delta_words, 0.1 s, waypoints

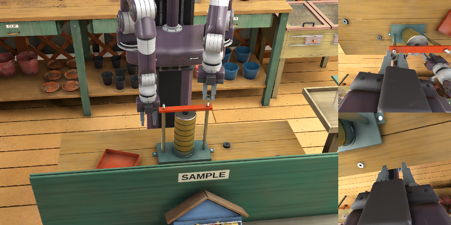R -69 1084 1316, 0 100 0, -99 0 -12, 40. L 166 874 1220, 0 100 -1, -100 0 8, 20. Base. Camera 1168, 1 62 79, 100 -2 0

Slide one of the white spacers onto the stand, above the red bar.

R right 0 tipaway 0 L right 1 down 1 near 4 tipaway 0 close 9 B500500500
